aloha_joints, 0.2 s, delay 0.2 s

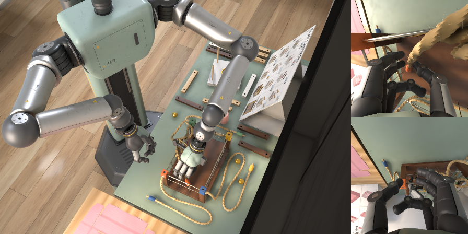R joints 112 37 -117 137 -59 -18 65, 435 -104 155, 33 18 -93, -50 86 0, 26, tips 0 -23 145, 23 24 147, 0 21 146, -23 -21 97. L joints 78 28 -96 94 -52 -4 79, 543 -17 52, 10 -46 -88, -27 84 -47, 15, tips 0 16 145, 23 -19 147, 0 -17 147, -23 22 98. Torso joints 720. Base. Camera 1058 -305 1442, -46 25 -85, 55 83 -6
[1.361, 0.492, -1.673, 1.648, -0.901, -0.076, 1.379, 0.12, 0.000, 0.016, 0.145, 0.023, -0.019, 0.147, 0.000, -0.017, 0.147, -0.023, 0.022, 0.098, 1.955, 0.642, -2.046, 2.396, -1.035, -0.317, 1.140, 0.21, 0.000, -0.023, 0.145, 0.023, 0.024, 0.147, 0.000, 0.021, 0.146, -0.023, -0.021, 0.097, 0.720, 0.000, 0.000, 0.000]

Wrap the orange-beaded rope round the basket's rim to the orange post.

[1.361, 0.492, -1.673, 1.648, -0.901, -0.076, 1.379, 0.00, 0.000, 0.010, 0.145, 0.023, -0.001, 0.142, 0.000, -0.005, 0.144, -0.023, 0.022, 0.098, 1.956, 0.642, -2.046, 2.396, -1.035, -0.317, 1.140, 0.21, 0.000, -0.023, 0.145, 0.023, 0.025, 0.147, 0.000, 0.021, 0.147, -0.023, -0.021, 0.098, 0.720, 0.000, 0.000, 0.000]
